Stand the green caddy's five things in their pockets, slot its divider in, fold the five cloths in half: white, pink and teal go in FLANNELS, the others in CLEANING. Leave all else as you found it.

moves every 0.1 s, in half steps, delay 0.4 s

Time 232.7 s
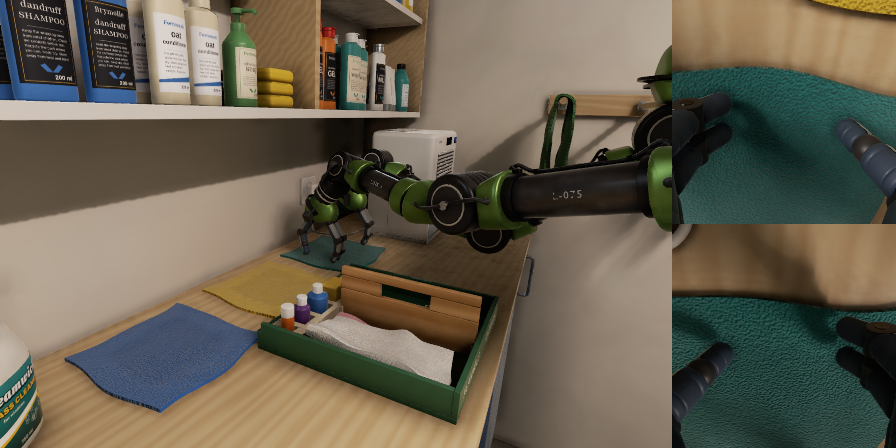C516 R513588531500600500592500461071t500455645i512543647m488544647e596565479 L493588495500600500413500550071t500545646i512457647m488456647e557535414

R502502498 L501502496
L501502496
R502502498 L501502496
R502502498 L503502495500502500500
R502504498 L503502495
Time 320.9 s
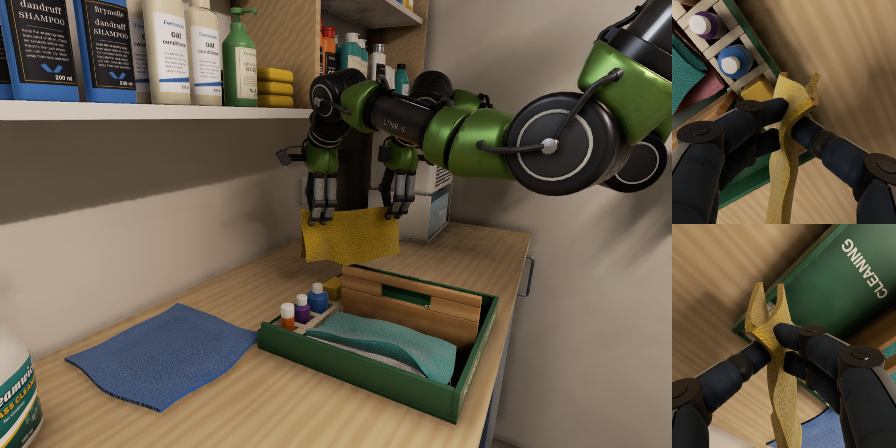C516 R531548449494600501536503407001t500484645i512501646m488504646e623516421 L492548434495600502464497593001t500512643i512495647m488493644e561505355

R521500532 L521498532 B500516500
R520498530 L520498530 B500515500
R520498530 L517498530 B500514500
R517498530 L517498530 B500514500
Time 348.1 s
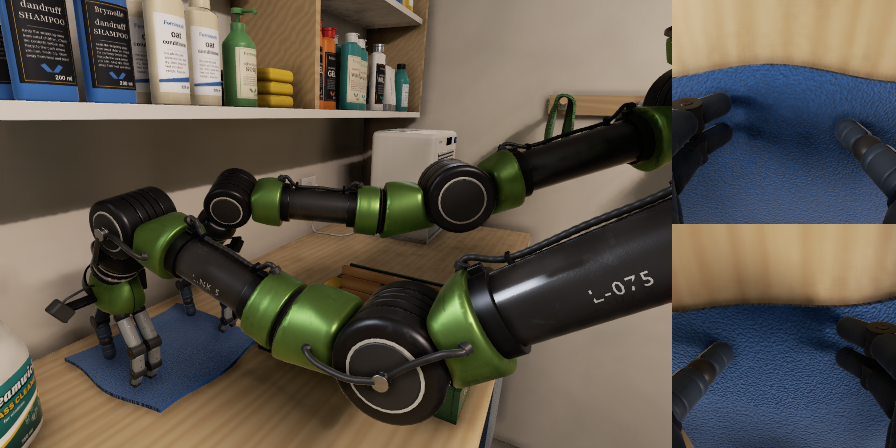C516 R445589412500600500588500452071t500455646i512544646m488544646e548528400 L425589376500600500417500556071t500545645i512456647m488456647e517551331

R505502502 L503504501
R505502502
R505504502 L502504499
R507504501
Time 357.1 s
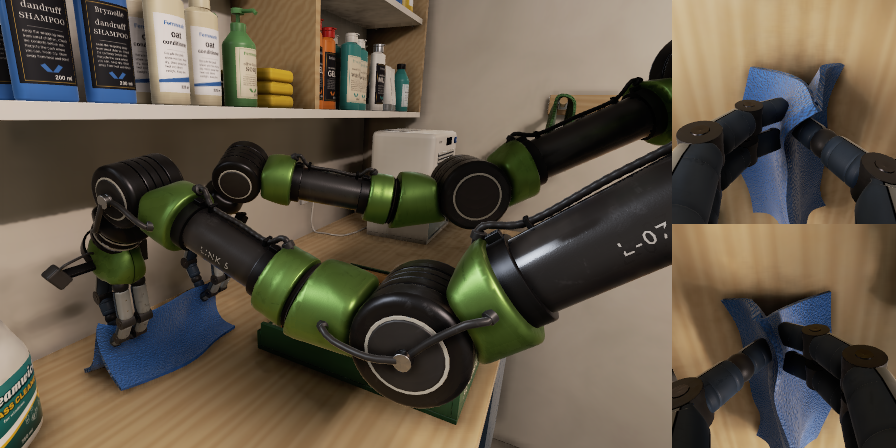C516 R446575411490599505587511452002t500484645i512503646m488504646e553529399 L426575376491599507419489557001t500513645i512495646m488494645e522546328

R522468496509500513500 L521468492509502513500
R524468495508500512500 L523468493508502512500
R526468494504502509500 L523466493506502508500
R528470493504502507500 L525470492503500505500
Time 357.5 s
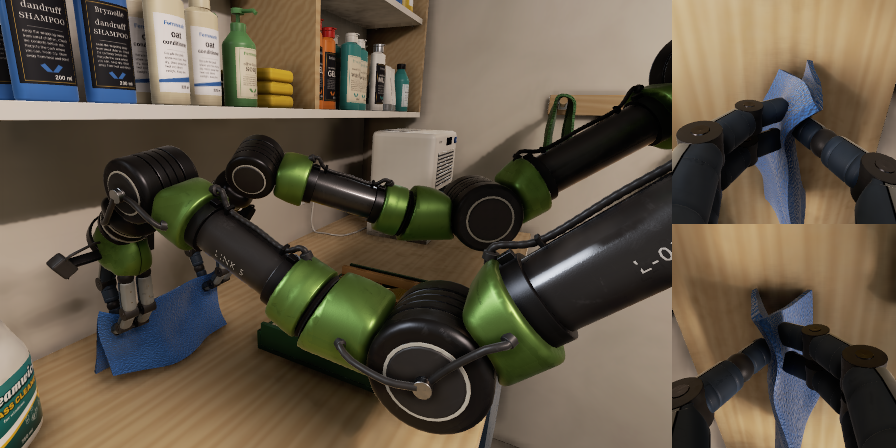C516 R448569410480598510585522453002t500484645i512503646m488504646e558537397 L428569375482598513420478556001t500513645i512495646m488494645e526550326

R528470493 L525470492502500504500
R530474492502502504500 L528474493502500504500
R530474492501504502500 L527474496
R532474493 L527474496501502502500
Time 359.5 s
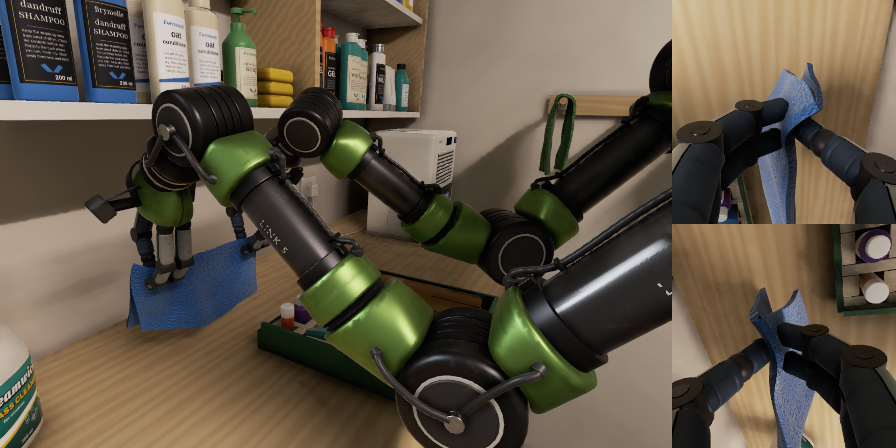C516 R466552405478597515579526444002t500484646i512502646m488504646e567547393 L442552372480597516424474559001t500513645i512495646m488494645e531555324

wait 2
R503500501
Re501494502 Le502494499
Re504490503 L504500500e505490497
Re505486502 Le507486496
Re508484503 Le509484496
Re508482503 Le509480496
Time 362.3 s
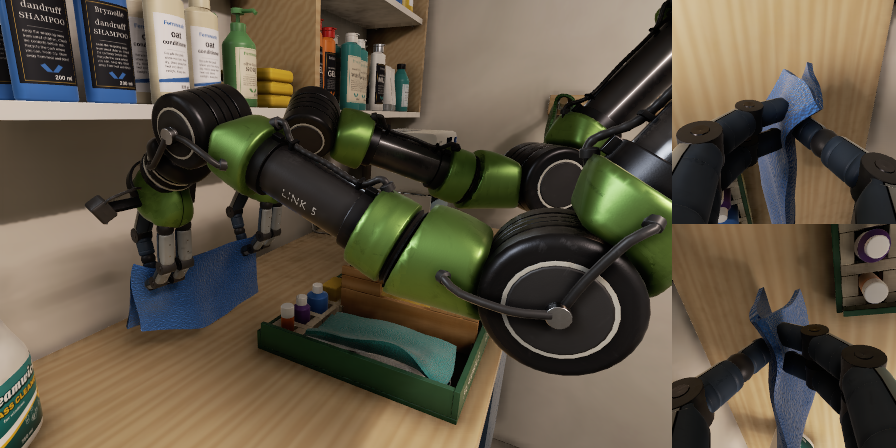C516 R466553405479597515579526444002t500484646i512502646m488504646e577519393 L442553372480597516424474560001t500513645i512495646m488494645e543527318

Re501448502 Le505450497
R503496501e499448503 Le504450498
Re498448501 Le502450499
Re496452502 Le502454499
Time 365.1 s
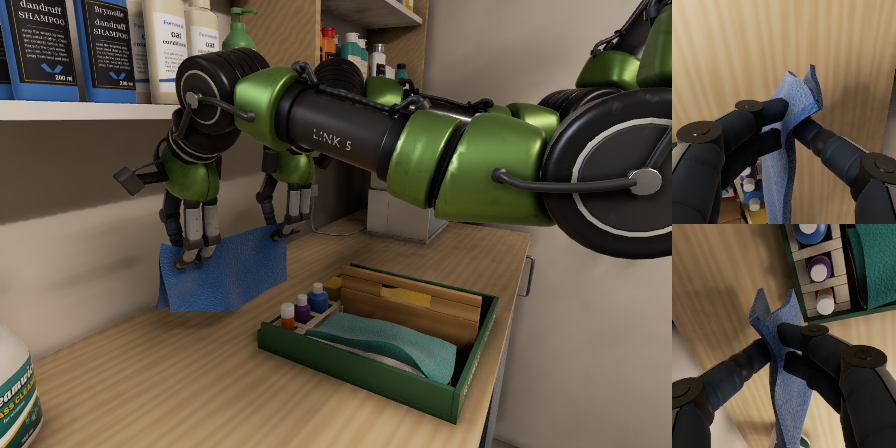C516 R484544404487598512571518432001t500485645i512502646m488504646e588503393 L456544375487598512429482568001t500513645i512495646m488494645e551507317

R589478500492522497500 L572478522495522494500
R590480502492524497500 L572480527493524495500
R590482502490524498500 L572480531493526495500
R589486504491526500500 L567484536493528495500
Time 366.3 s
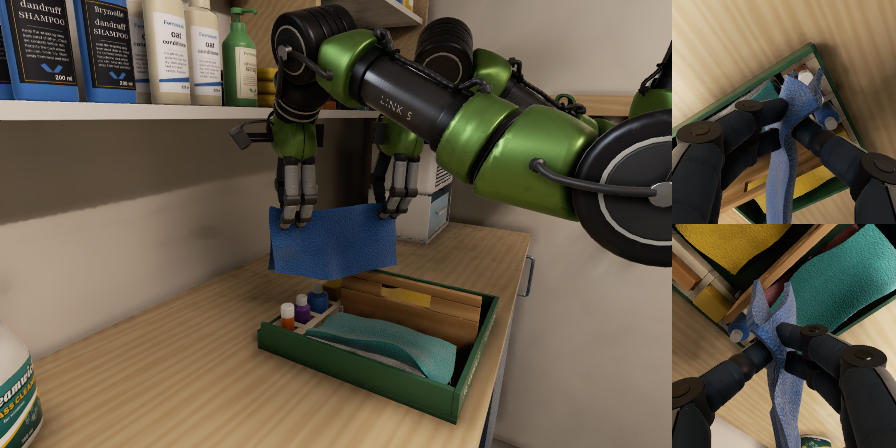C516 R525536404490600501536505407001t500485645i512502646m488504647e617514396 L487536389496600503464496593000t500512645i512495646m488494645e559510320

R554498513496530506500 L546496555495530507500
R550498515496530506500 L544496556496530506500
R549500518496530506500 L543498559497530508500
R547502521497530508500 L543500564497530508500
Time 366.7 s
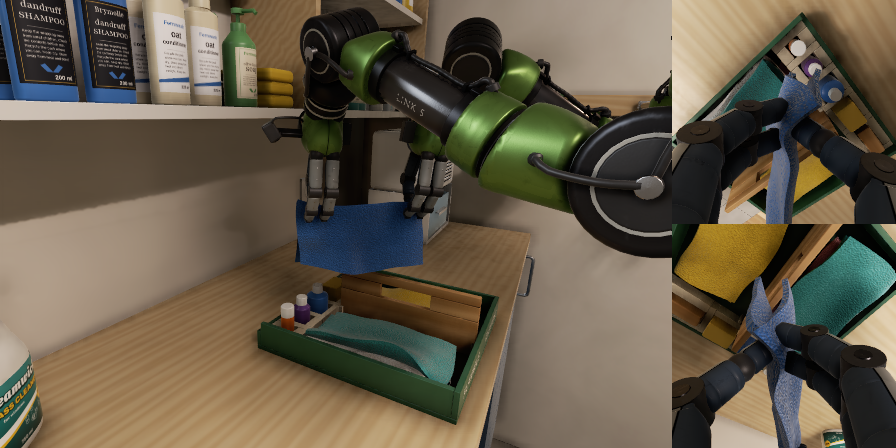C516 R535536406486599499519502402001t500485645i512502646m488504647e625515397 L496536398493600500481498598000t500512645i512495647m488494645e561509323

R545502527498530510500 L544500570497530508500
R542502530498530510500 L546498573499530507500
R541502533498530510500 L545500576500530509500
R538504532500530509500 L544502574500530509500
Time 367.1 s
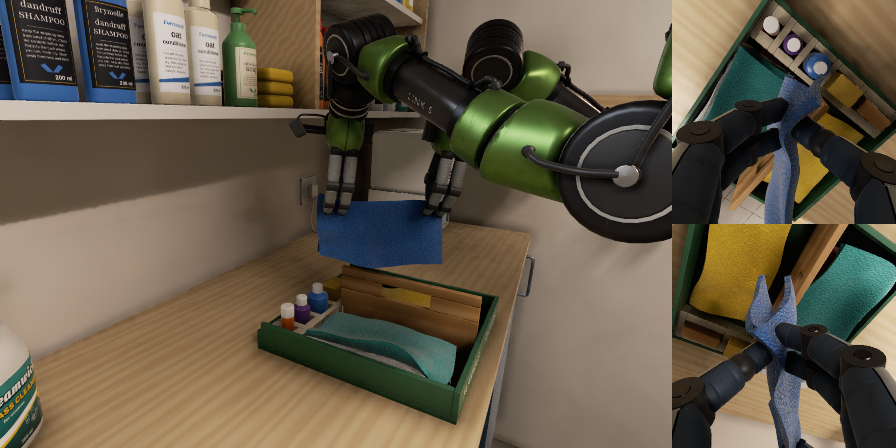C516 R543536409482598500502500400000t500486645i512502646m488504647e633516397 L503535408488599499498500600000t500512645i512495647m488494645e562508328

R537506529500530509500 L542504571500530509500
R531508518499530507500 L541504560500530509500
R526510507498530505500 L538508548499530507500
R520520495494528505500 L533520535495528507500
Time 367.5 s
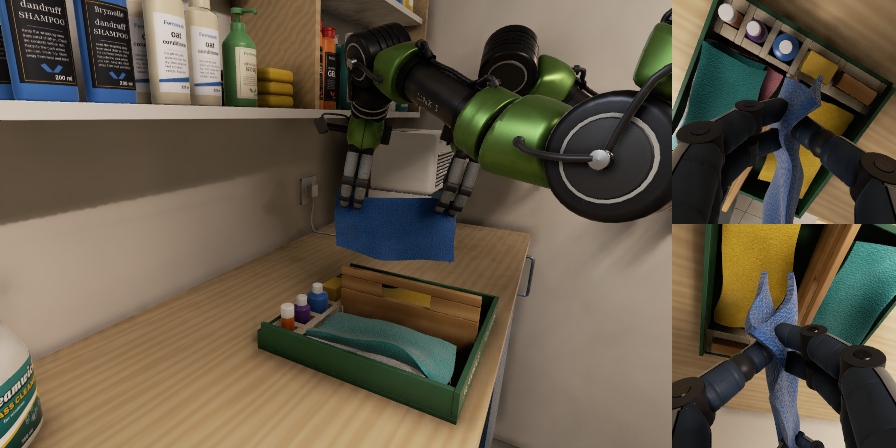C516 R549537415476597502484498401000t500486645i512501646m488504647e640515398 L510536421484599501516502599000t500512645i512495647m488494645e562506334

R517532485488526504500 L530534523490526507500
R514548479482522504500 L528548515485522510500
R513556480478516504500 L526558507481518512500
R511558481474510506500 L521560501477512512500
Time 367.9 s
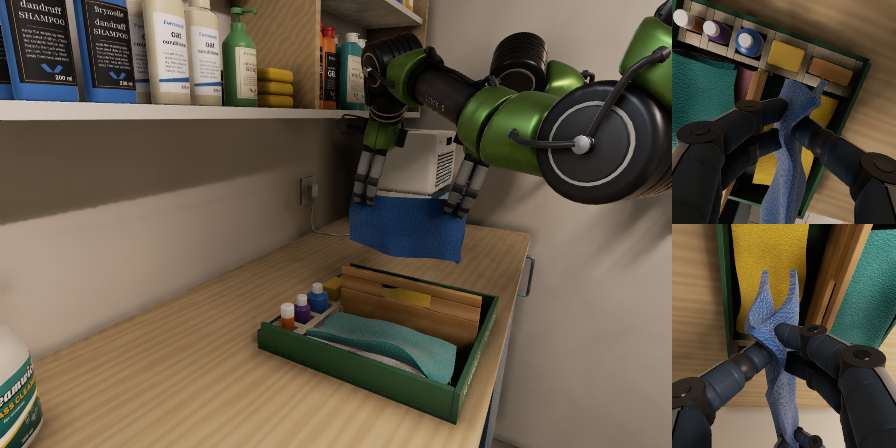C516 R554539417473596505468496405000t500486645i512501646m488504647e644515398 L516537430479598503532504595000t500512645i512495647m488494645e563504339

R510552479471504505500 L515556495474506511500
R505544475470502506500 L509548487474502511500
R502538472469500504500 L504542478474498511500
R496532470470498504500 L500534473476498510500
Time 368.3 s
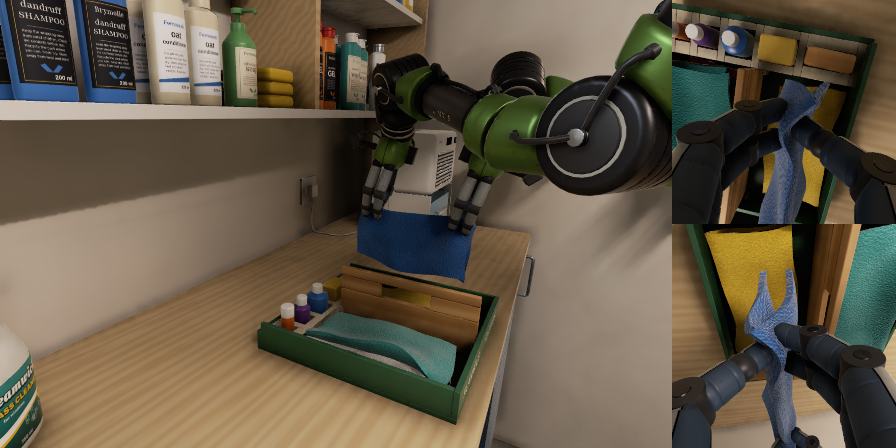C516 R556549414470595495458482411000t500486645i512501646m488504647e648515397 L521548432473596493543518589000t500512645i512495647m488494645e565503342

R493524472474498502500 L496526473478498509500
R494516474480498501500 L493518477482498504500
R495508480485498501500 L495512480487498504500
R498504487491498500500 L498506487492498502500
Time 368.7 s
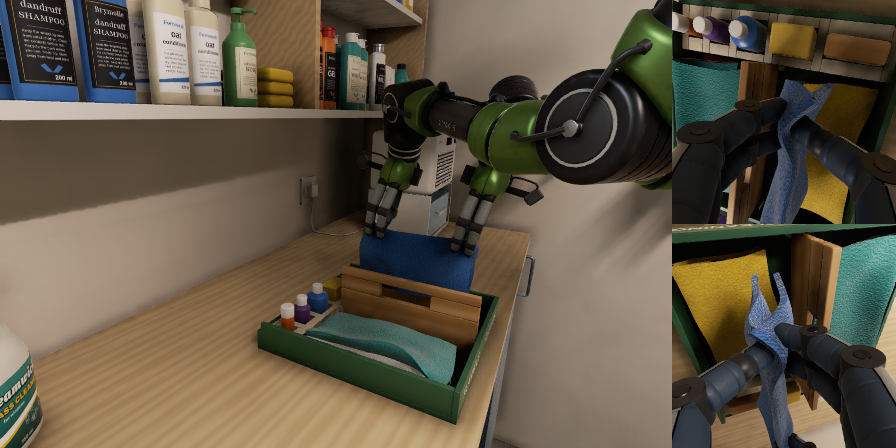C516 R556555410468593481458468415000t500486645i512501646m488504647e651514396 L521554429468593480541532585000t500511645i512495647m488494645e566501345

hold
hold
hold
hold
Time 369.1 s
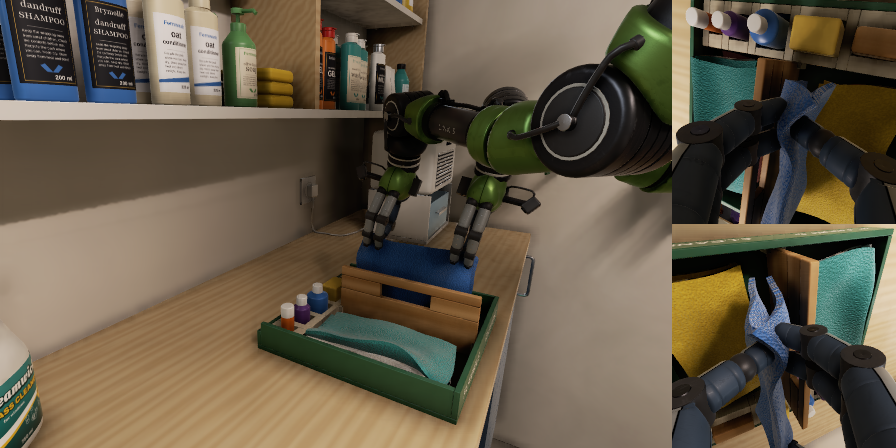C516 R555557406468590471460459418000t500486645i512501646m488504647e650514395 L520557426465589472539541582000t500511644i512494647m488494645e565500347

R500498496
R497500495 L500500496
R496500493
hold
L500498496
hold
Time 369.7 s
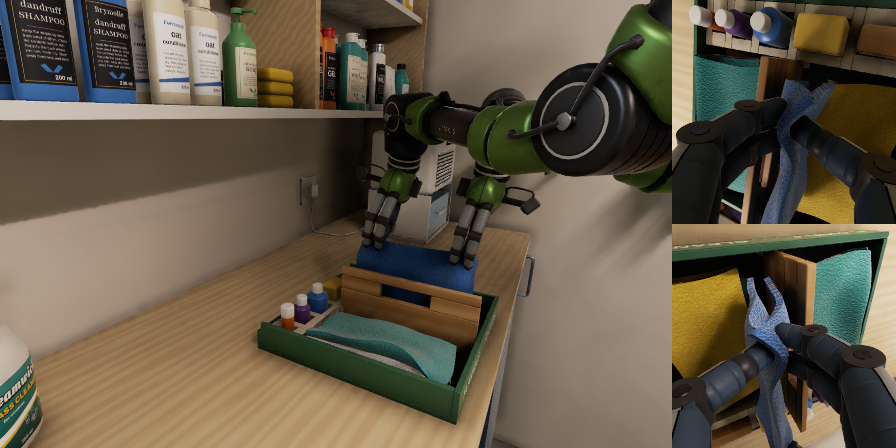C516 R555557406468590470460459418000t500486645i512501646m488504647e650514396 L520557426465589471539542582000t500511644i512494647m488494645e565500347

hold
hold
hold
hold
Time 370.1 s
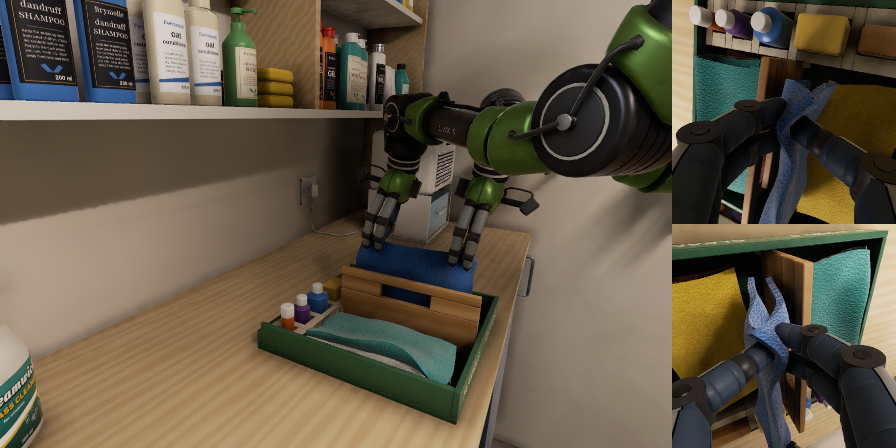C516 R554557406468590470460459418000t500486645i512501646m488504647e649514396 L520557426465589471539542582000t500511644i512494647m488494645e565500347

R500502496497500499500 L500502496
R500504491 L498504492497500499500
R498508487495500498500 L497508486495500498500
R499510485495500498500 L496510484495500498500
R496516484493500499500 L496514484495500498500
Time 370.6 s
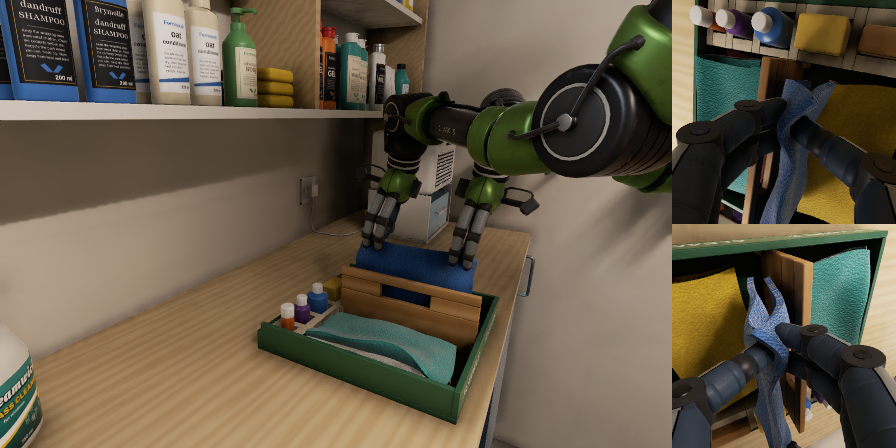C516 R554557406468590470460459418000t500486645i512501646m488504647e649514396 L520557426465589471539542582000t500511644i512494647m488494645e565500347

R497518486493500499500 L497518486495500498500
R499522489 L497522490496500500500
R501522493496500502500 L499522494496500502500
R500524496 L500524496
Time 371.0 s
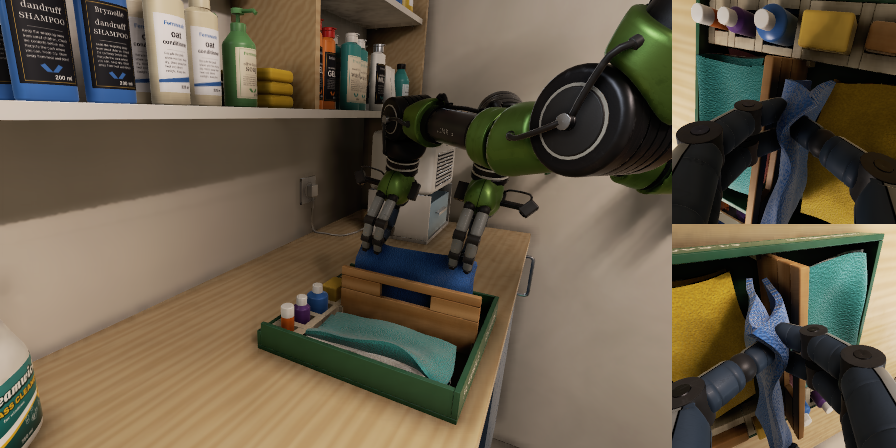C516 R554559404469589467459457420000t500486645i512501646m488504647e649515396 L519559424466589469539543581000t500511644i512494647m488494645e565500347

R502522499498500501500 L502522499498500501500
R504520504497500499500 L504520504
R510518511 L507516510
R512516514499500498500 L512514514
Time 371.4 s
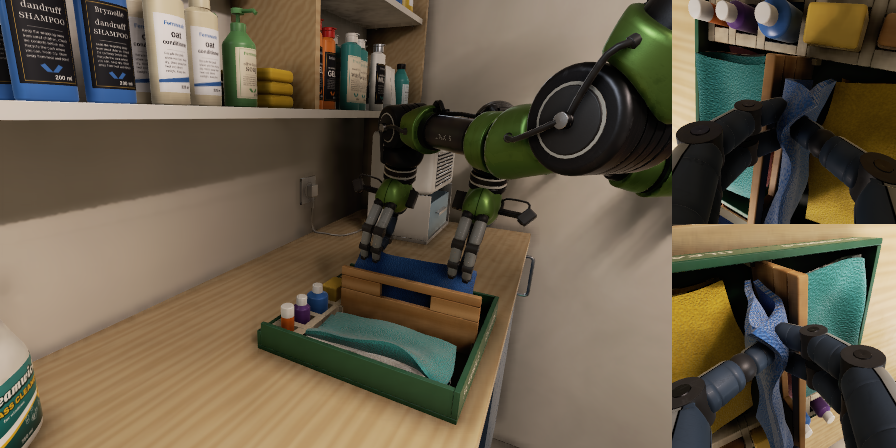C516 R553563402469588464460454421000t500486645i512502646m488504647e649515396 L519563422466588466539546580000t500511644i512494647m488494645e565500348

R513514516 L512514514501500502500
R513512516 L513512516
R513512516 L513512516
R513512516500500500500 L512510519502500504500
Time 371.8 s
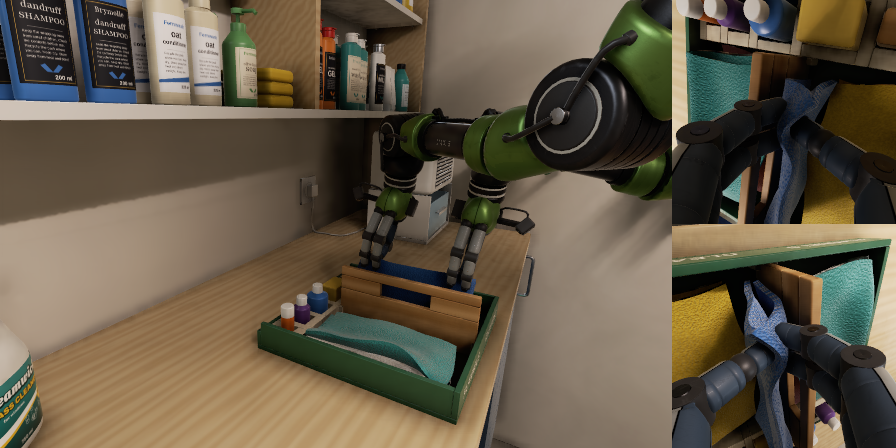C516 R554566404469588463460453422000t500486645i512502646m488504647e649514395 L519566424466588466539546580000t500511644i512494647m488494645e564498350

R511510517 L513510516
R511510517 L511510517504500503500
R511510517 L513510516504500503500
R513512516 L513512516
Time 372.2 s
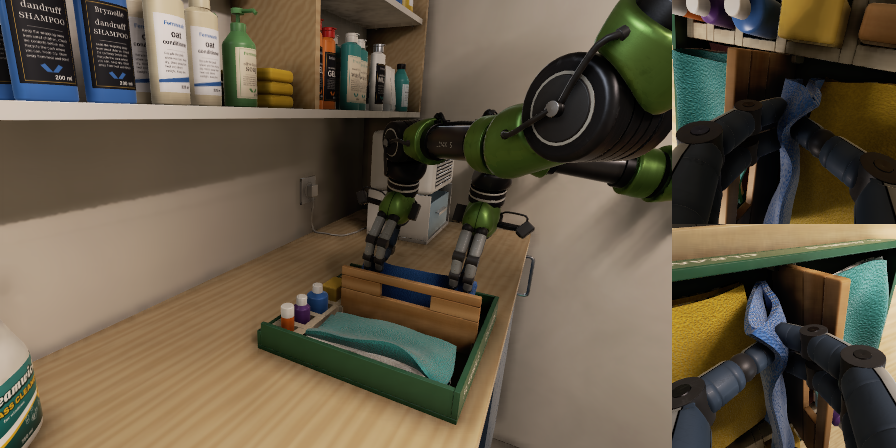C516 R556569407469588463459453422000t500486645i512502646m488504647e650514394 L521569427465587466539546580000t500511644i512494647m488494645e565496353

R513512516 L513512516502500504500
R513512516 L511510517
R513512516 L511510517
R513512516 L513512516501500502500
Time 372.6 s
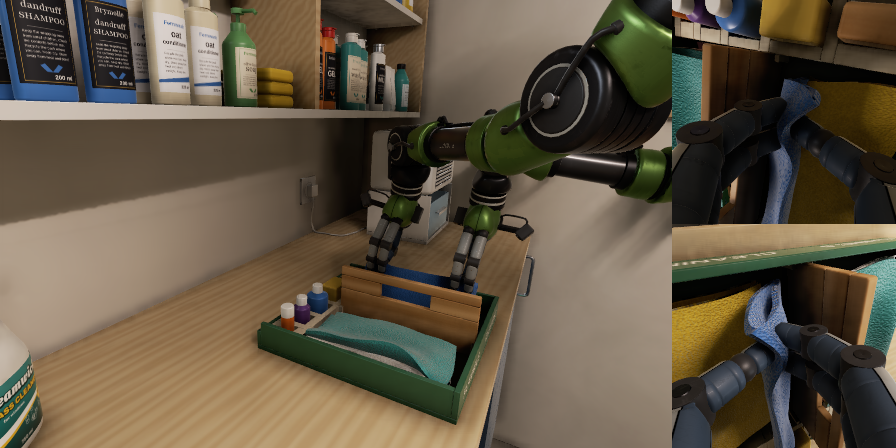C516 R558571410469588463460453422000t500486645i512502646m488504647e651514393 L523571430464587467538546580000t500511644i512494647m488494645e565495355

R513512516 L513512516
R512510514 L512510514
R511510513 L510510511503500501500
R509508509 L507506510
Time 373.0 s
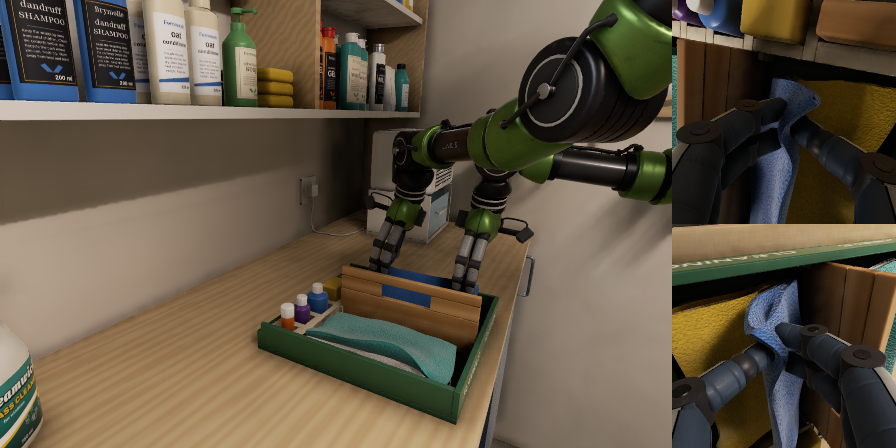C516 R560573414469588463460453422000t500486645i512502646m488504647e651514392 L525573434463587467537546581000t500511644i512494647m488494645e565492359

R507506505 L505506506
R504502503
L503500501
hold
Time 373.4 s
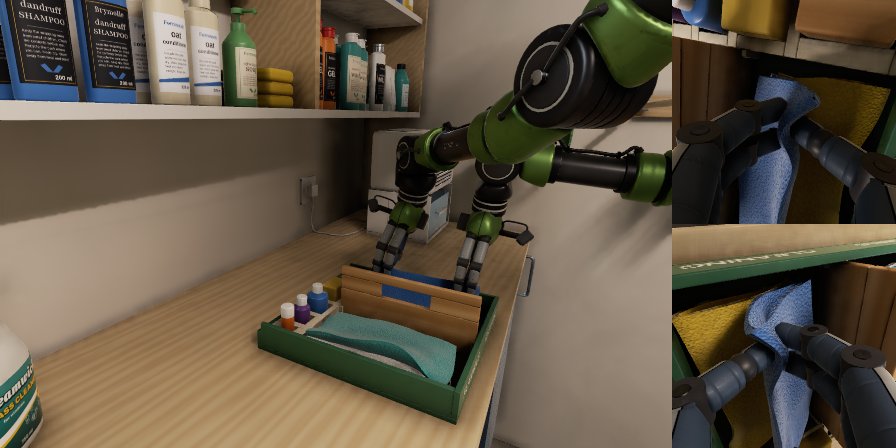C516 R561575416470588463460453422000t500486645i512502646m488504647e652514391 L527575436462587468537546581000t500511644i512494647m488494645e566489362

hold
hold
Ri500493496 Li500511495m500506498
R503498496502500499500t500503498i500503499m500500498 L500496496t500498498i500501498m500497500
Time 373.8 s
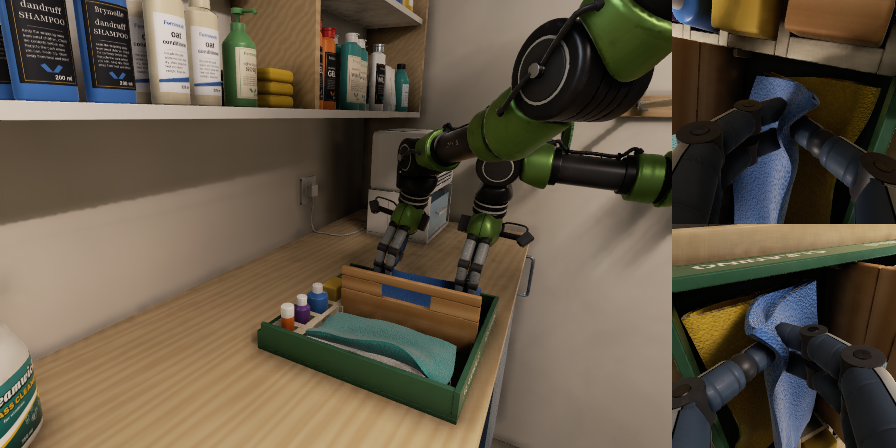C516 R562576417470588463460453422000t500486645i512502646m488504647e652514391 L527576437462587468536546581000t500511644i512494647m488494645e565488363

R503496496t500487501i500520502m500519501 Lt500515501i500482500m500481502
Rt500476501i500532501m500530500 L500494496t500526501i500474500m500475502
R501494497t500475501 Lt500527501m500476501
R499494498502500499500t500484500i500521499m500520499 L501494497i500480500m500482500
L502494499502500499500t500507500
R501496497
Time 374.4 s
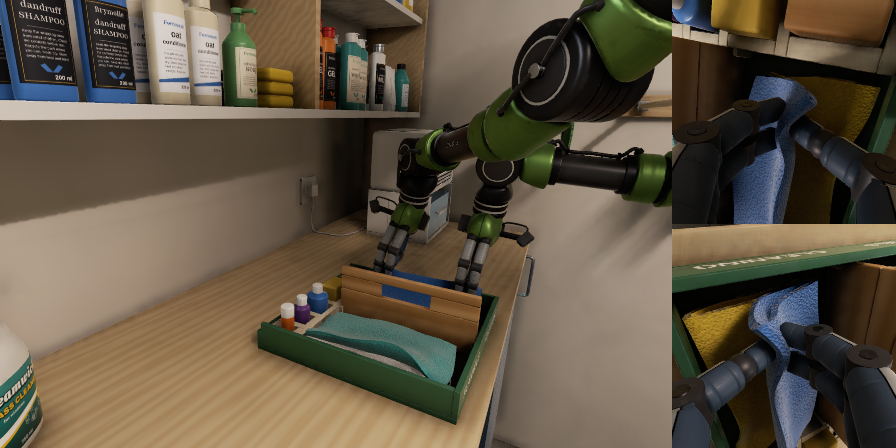C516 R562576417470588464459454421013t500481645i512511647m488513647e652514391 L527576437462587468537546581014t500517645i512487647m488485646e565488363

R501496497m500502500 L501496497
R501496497502500499500i500501500 L501496497
R501496497 L501494497502502499500
R501494497 L501494497
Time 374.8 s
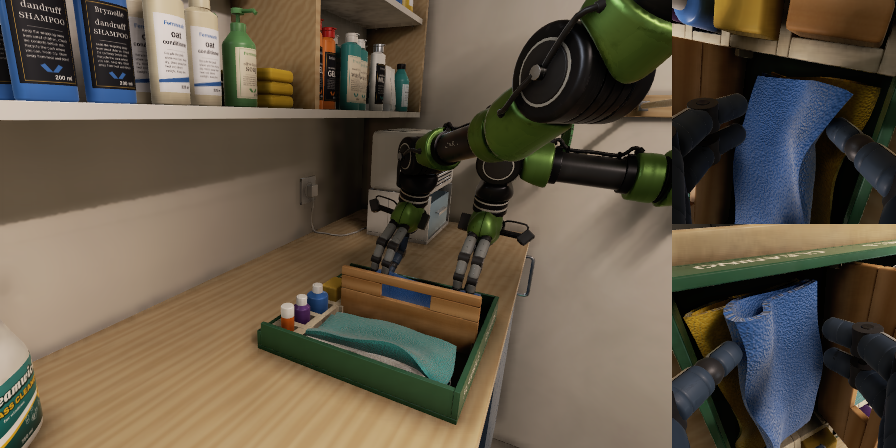C516 R562575417470588464459454421059t500461645i512537646m488537646e652514391 L527575437462587468537545581059t500539645i512463647m488463647e566488363

hold
R501494497502500499500 L502494495
L502494495502500499500
R501496497
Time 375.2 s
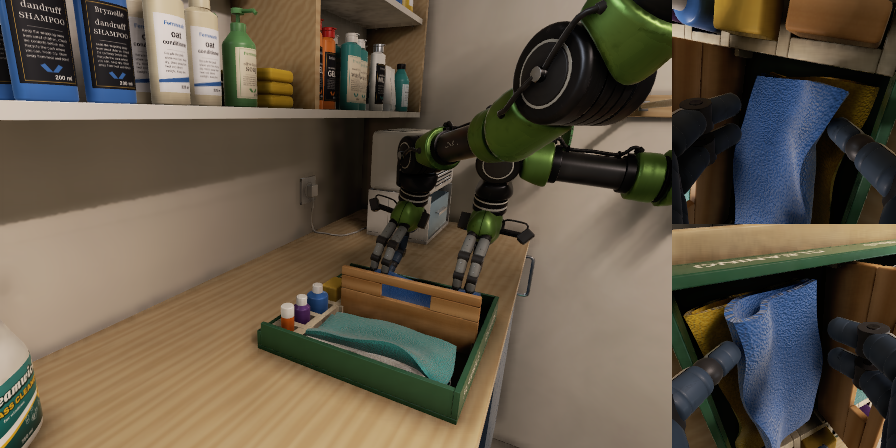C516 R562574417471589465459455421060t500461645i512538646m488538646e652514391 L527574437463587469537545581060t500539645i512463647m488463647e566489362

R501496497502500499500 L501496497
R501494497 L501494497
R502490499 L500490500503500501500
R502484499503500501500 L502484499
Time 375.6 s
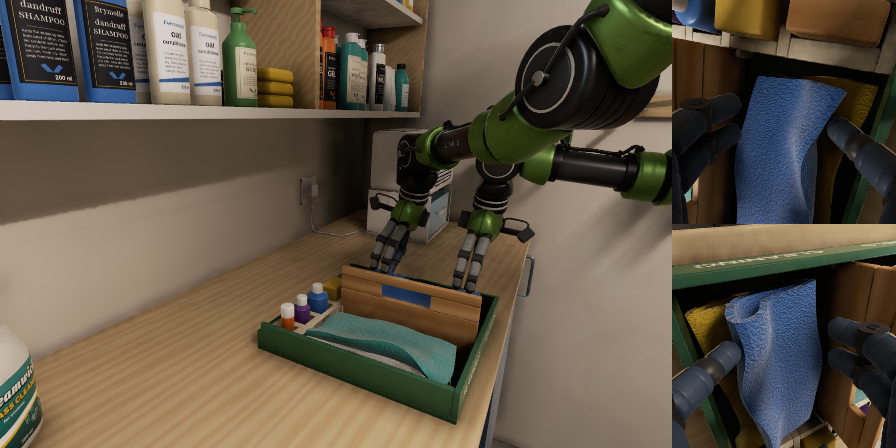C516 R562574417471589465459456420060t500461645i512538646m488538646e652514391 L527574437463588470538544581060t500539645i512463647m488463647e566490361

R502476499 L502474499502500499500
R504468498504500503500 L504466498502500499500
R504460500505500502500 L503460501
R504456500506500504500 L503458501504500498500
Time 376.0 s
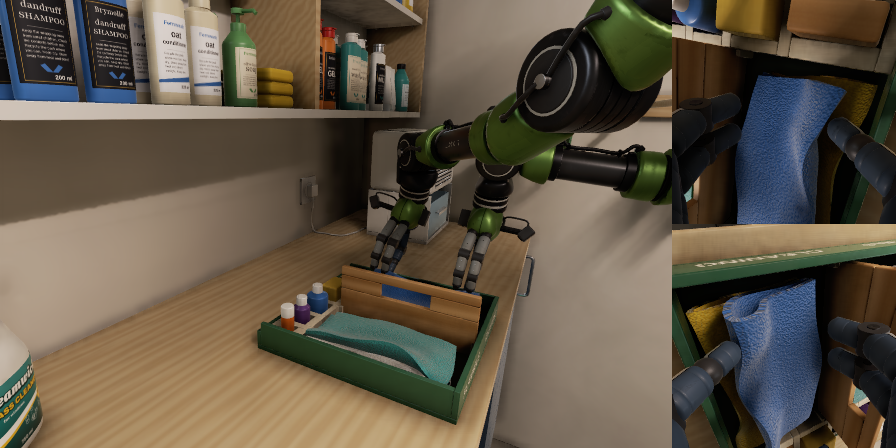C516 R562572417471590466459456420060t500461645i512538646m488538646e652514391 L527573437463588471538543582060t500539645i512463647m488463647e566491360

R503456501 L503456501
R503460501504502503500 L503458501
R503468501 L502466499502502499500
R503476501503500501500 L502474499
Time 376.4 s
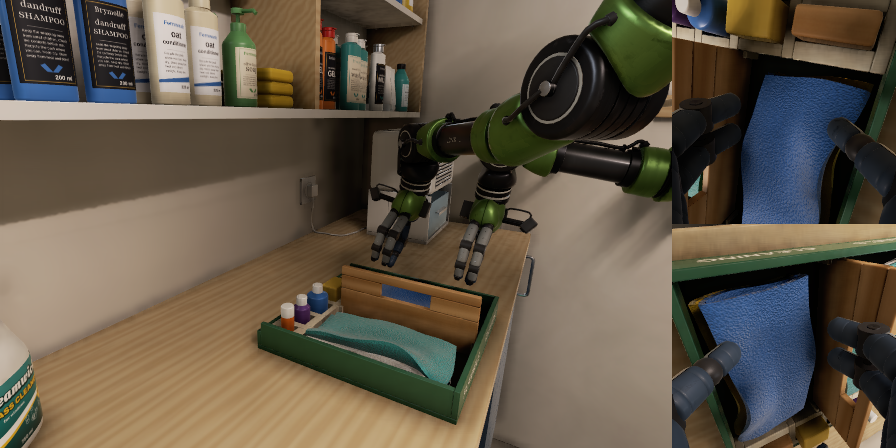C516 R562568418470590468459458419060t500461645i512538646m488538646e653514391 L528568438463589472538542582060t500539645i512463647m488463647e567493358

R502486499503500501500
hold
hold
hold
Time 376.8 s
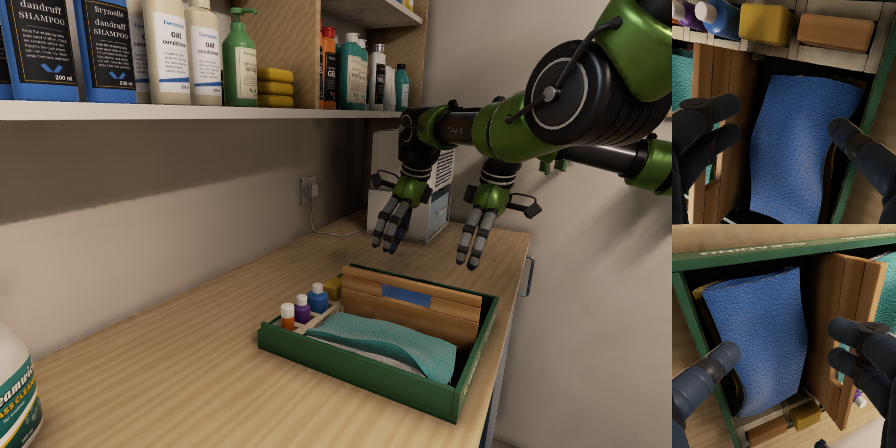C516 R563561418469590470459459419060t500461645i512538646m488538646e653514391 L528561438464589473539540583060t500539645i512463647m488463647e567494356

R504494503503500501500t500496500i500505500m500504500 L496484488505496497500t500504500i500496500m500495500
R506488508503498501500t500487500i500513500m500513500 L490468480510494497500t500512500i500487500m500487500
R507480514505498502500t500481500i500520500m500520500 L480452465515490495500t500519500i500480500m500480500
R509476518506498504500t500484500i500516500m500516500 L475442454519488493500
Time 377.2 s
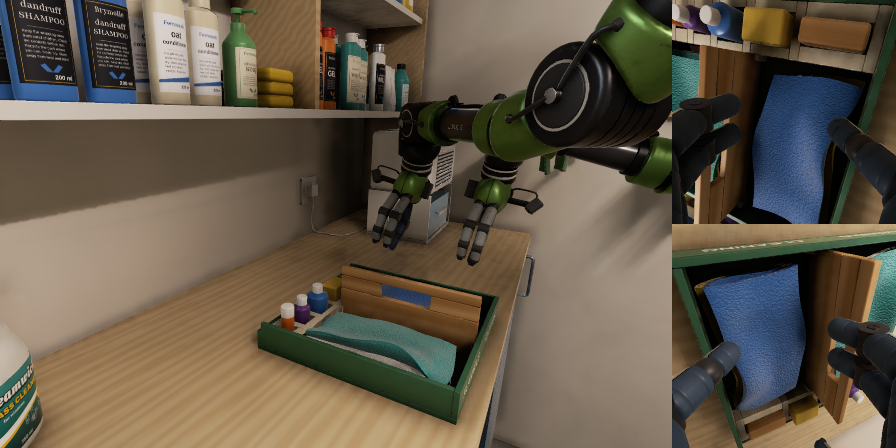C516 R563560419469590471459460418060t500461645i512538646m488538646e654513391 L528560438464589473539540583060t500539645i512463647m488463647e567494356

R510474524508498503500 L468442440522484491500
R510474529509498504500 L464446428523482493500
R510474533509496504500 L461456417520482495500
R510474533511496504500 L461462408517482498500
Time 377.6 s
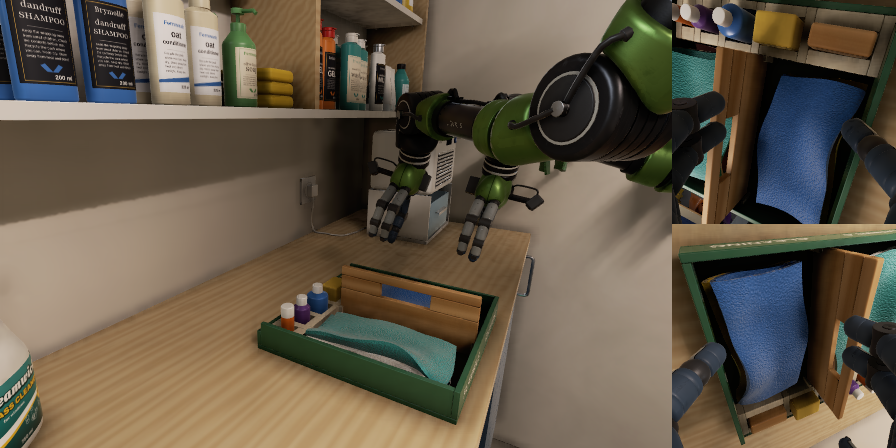C516 R564557421468591473460461417096t500443646i512556647m488556647e654513390 L525552433468593480536531588096t500557646i512444647m488444647e567499350

R509476536510496502500 L462470401515482499500
R509478536509494500500 L462474396513482500500
R507480537508494498500 L462478394513482500500
R505482538510494497500 L463482395513484500500
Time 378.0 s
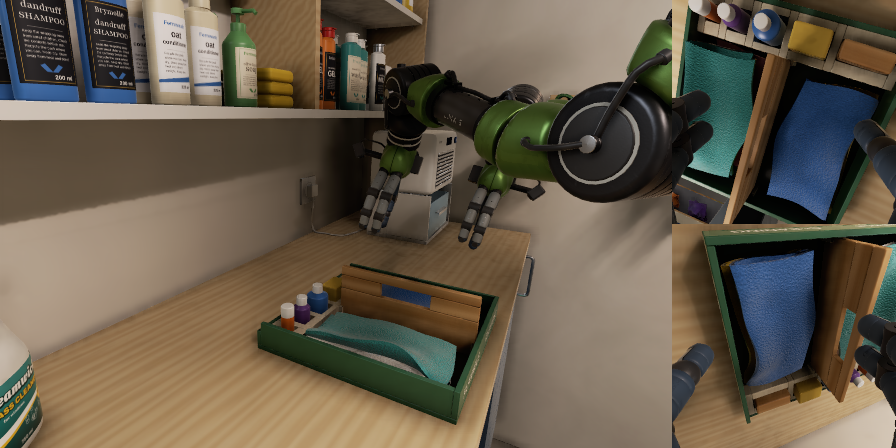C516 R565553427466591477463465414099t500441646i512558647m488557647e654513389 L518545420473596488527519594099t500559646i512442647m488442647e567506336

R504482538511494499500 L463484395513484500500
R504484540511494499500 L463486395513484498500
R504484540509494500500 L465490394511484499500
R504484540508494498500 L467492394511484499500
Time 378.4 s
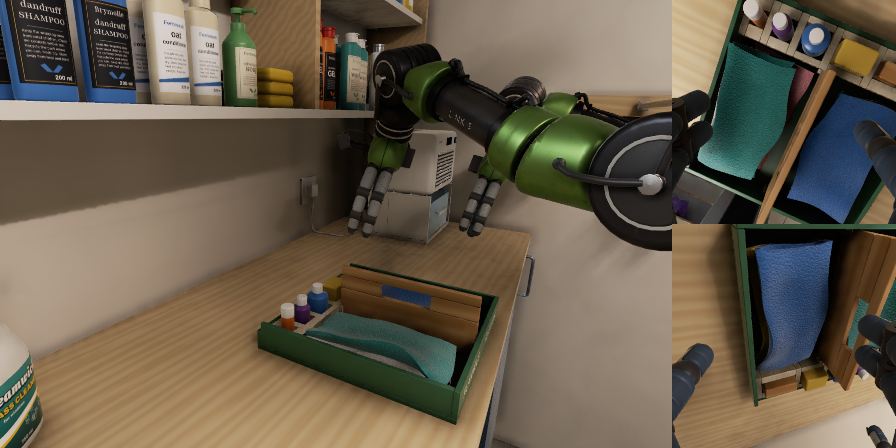C516 R566550433467592480465469412099t500441646i512558647m488557647e652514388 L512542405474596493518512598099t500559646i512442647m488442647e569511323

R504484538508494498500 L467494394510486502500
R504484540511492499500 L467494394508486503500
R504484540511492499500 L469496393508488503500
R504484540511492499500 L470496392508488503500
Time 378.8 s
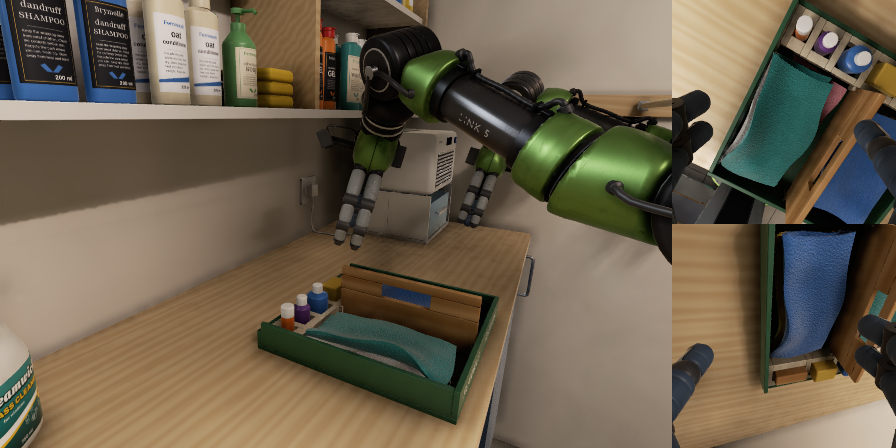C516 R567548440469594484469474409099t500441646i512558647m488557647e649514389 L506540388476597498509504599099t500559646i512442647m488442647e573514312

R504486540511494499500 L472496391508488503500
R504486540511492499500 L473496393506488504500
R504486540512492501500 L473496393506488504500
R504486540512492501500 L476498394506488504500
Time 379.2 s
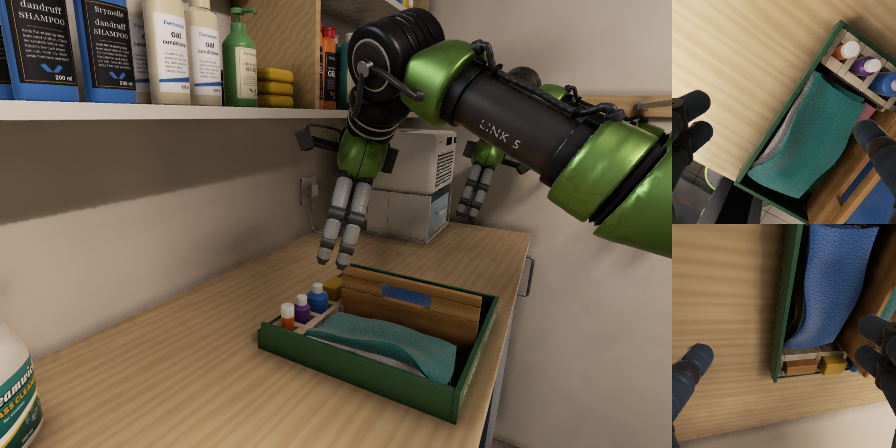C516 R567545447470595487473479406099t500441646i512558647m488557647e646515390 L500539370475597502502498600099t500559646i512442647m488442647e579515303

R505488538512494501500 L479498399506488504500
R505488533509494500500 L482498411505490502500
R504490527506496499500 L487498428504492503500
R502492521506496499500 L488498445503494501500
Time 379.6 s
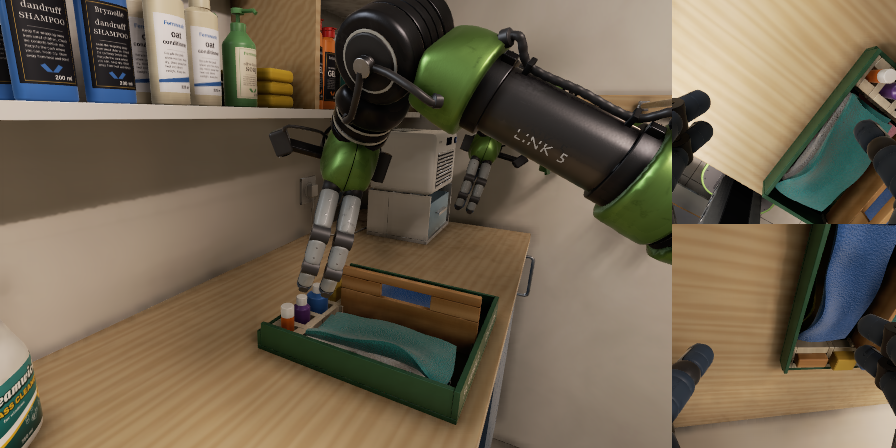C516 R568543454470595492477485404099t500441646i512558647m488557647e644515390 L495539352473596505495494600099t500559646i512442647m488442647e585516299

L495500467
hold
hold
hold
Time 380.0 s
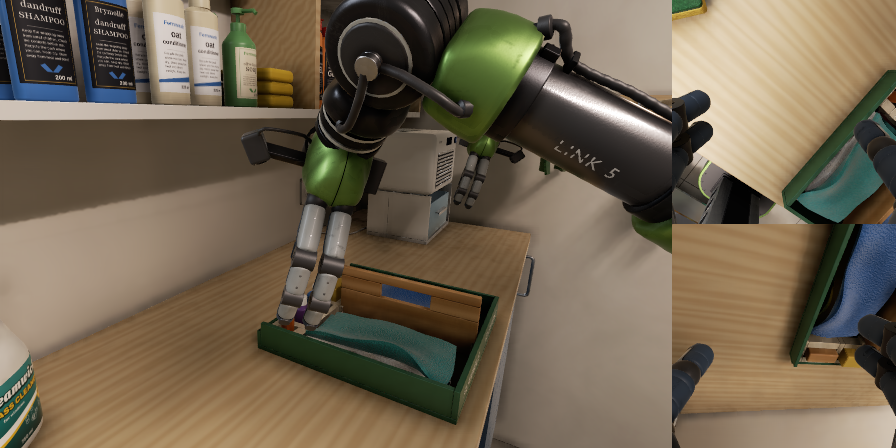C516 R568541460471596495480489403099t500441646i512558647m488557647e642515391 L492539339471596506490490599099t500559646i512442647m488442647e589516298

L502498499
hold
hold
hold
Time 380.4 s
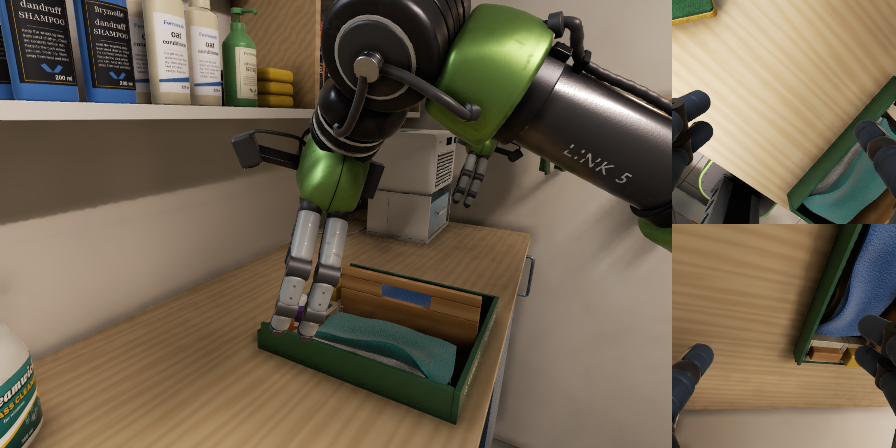C516 R568541460471596496480490402099t500441646i512558647m488557647e642515392 L491539337472596506489490599099t500559646i512442647m488442647e589516298

hold
hold
hold
hold
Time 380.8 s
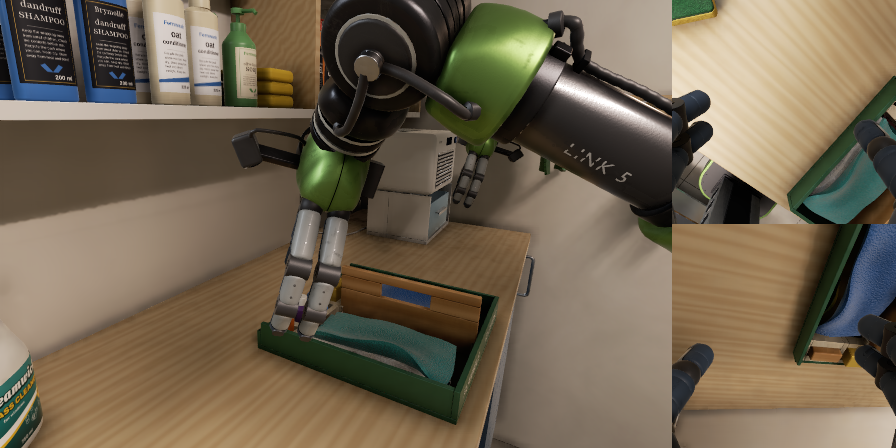C516 R568541460471596496480490402099t500441646i512558647m488557647e642515392 L491539337472596506489490599099t500559646i512442647m488442647e589516298

hold
hold
hold
hold
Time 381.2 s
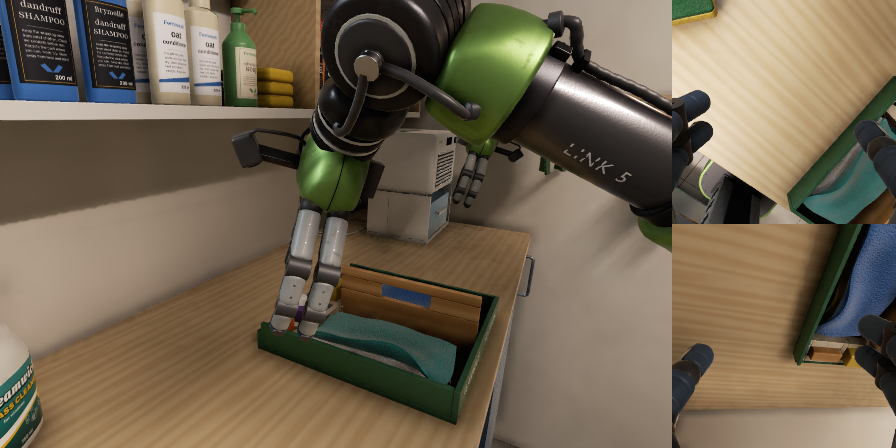C516 R568541460471596496480490402099t500441646i512558647m488557647e642515392 L491539337472596506489490599099t500559646i512442647m488442647e589516298

done
